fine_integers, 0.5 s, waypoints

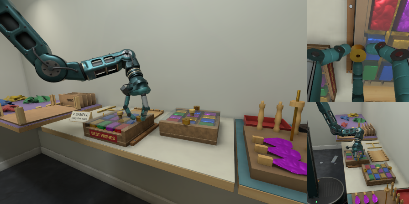R 371 -350 84, 1 0 -100, 48 88 0, 32, tips 0 -23 152, 21 12 153, -21 12 152. Base. Camera -111 -645 261, 88 42 -21, 42 -91 -4
37064,-35007,8394,7736,30396,43,3151,0,-2316,15246,2134,1232,15253,-2109,1218,15235,0,0,0

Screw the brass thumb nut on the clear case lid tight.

37041,-35108,8396,-3208,31185,6,1233,0,-1882,15242,1767,951,15255,-1743,1037,15231,0,0,0
